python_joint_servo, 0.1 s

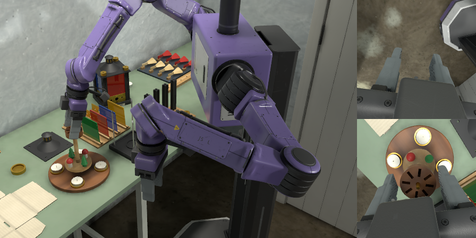R joints 133 -14 30 84 -16 -44 45, 553 27 188, 24 6 -97, 26 -97 0, 66. L joints 122 107 74 129 -35 -138 51, 330 430 270, 0 0 -100, -43 -90 0, 46. Torso joints 798. Base. Camera 400 1203 986, -14 -82 -55, -99 15 2
right.servo_j([2.320, -0.248, 0.519, 1.461, -0.273, -0.763, 0.790])
right.gripper.move(0.066)
left.servo_j([2.133, 1.861, 1.299, 2.251, -0.608, -2.403, 0.881])
left.gripper.move(0.046)
torso.move(0.798)
base.move(0.000, 0.000, 0.000)

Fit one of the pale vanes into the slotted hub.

right.servo_j([2.385, -0.217, 0.540, 1.485, -0.240, -0.818, 0.802])
left.servo_j([2.133, 1.863, 1.300, 2.252, -0.607, -2.404, 0.883])
